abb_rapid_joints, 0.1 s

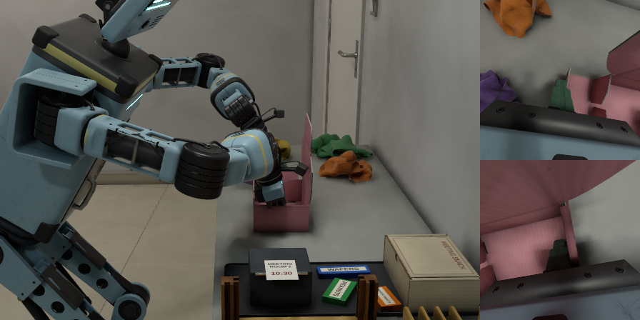R joints 108 22 -93 97 60 -74 76, 549 -38 17, 31 10 -95, 7 -99 -8, 0. L joints 117 53 -102 124 42 -73 85, 542 236 71, 60 5 -80, 7 -100 -1, 0. Torso joints 344. Base. Camera 553 -1576 662, -7 95 -30, 100 7 0
T_ROB_R: MoveAbsJ [108.4,21.9,-92.8,97.3,60.5,-74.5,76.0], vmax, fine, tool0;
T_ROB_R: g_MoveTo 0.0;
T_ROB_L: MoveAbsJ [117.2,53.3,-101.9,123.6,41.9,-72.9,84.9], vmax, fine, tool0;
T_ROB_L: g_MoveTo 0.0;
Set_torso [344.1];
Set_base [0.0,0.0,0.0];

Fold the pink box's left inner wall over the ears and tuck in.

T_ROB_R: MoveAbsJ [107.4,21.6,-93.5,96.3,60.0,-73.6,75.8], vmax, fine, tool0;
T_ROB_R: g_MoveTo 0.3;
T_ROB_L: MoveAbsJ [118.3,48.8,-101.3,122.8,43.9,-75.6,86.9], vmax, fine, tool0;
T_ROB_L: g_MoveTo 0.3;
Set_torso [345.6];
Set_base [0.0,0.1,0.0];
